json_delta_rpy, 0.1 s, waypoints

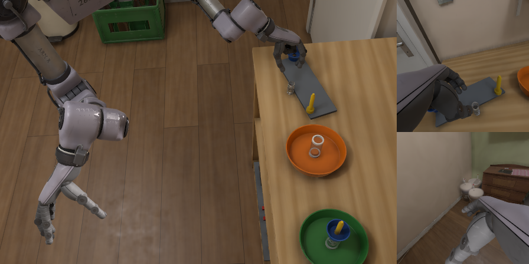R 411 -372 293, 62 -12 -78, -34 -93 -13, 96, tips 15 -12 123, 26 105 124, 5 106 125, -16 106 122, -40 102 103. L 313 406 108, 35 -12 -93, -42 -91 -4, 36, tips 15 -21 125, 23 -72 126, 5 -72 125, -11 -40 66, -27 -38 60. Base. Camera 892 -352 1132, -47 31 -82, 65 76 -8

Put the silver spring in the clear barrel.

{"right": {"position": {"x": 0.1, "y": -0.2, "z": 0.1}}, "left": {"position": {"x": 13.7, "y": -6.1, "z": -41.8}, "rotation": {"roll": -0.1, "pitch": 0.0, "yaw": 0.0}, "thumb": {"thumb_x": 0.0, "thumb_y": -1.8, "thumb_z": 0.0}, "index": {"index_x": -0.2, "index_y": 0.9, "index_z": 0.0}, "middle": {"middle_x": 0.0, "middle_y": 0.9, "middle_z": 0.0}, "ring": {"ring_x": 0.0, "ring_y": 0.0, "ring_z": 0.1}, "little": {"little_x": 0.0, "little_y": 0.0, "little_z": 0.1}}, "base": {"forward": 0.0, "left": -0.5, "turn_left": 0.1}}
